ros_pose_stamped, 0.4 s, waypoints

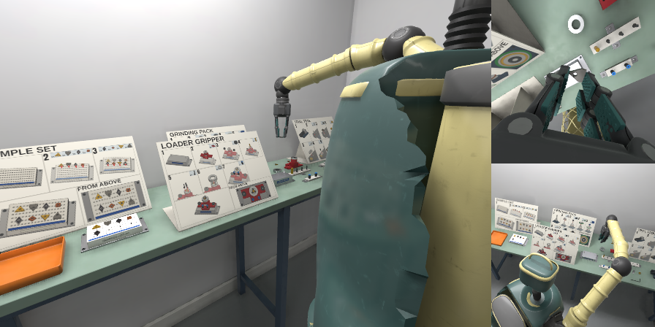R 801 169 1109, -11 2 -99, -18 -98 0, 22. Base. Camera -306 287 1276, 96 6 -28, 5 -100 -2
pose: {position: {x: 0.8006, y: 0.1689, z: 1.1085}, orientation: {x: -0.994, y: 0.090, z: 0.056, w: 0.006}}
gripper: {position: 0.0224}
base: {forward: 0.0000, left: 0.0000, turn_left: 0.000}

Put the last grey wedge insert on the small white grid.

pose: {position: {x: 0.8011, y: 0.1695, z: 1.1082}, orientation: {x: -0.994, y: 0.089, z: 0.056, w: 0.007}}
gripper: {position: 0.0184}
base: {forward: 0.0000, left: 0.0000, turn_left: 0.013}
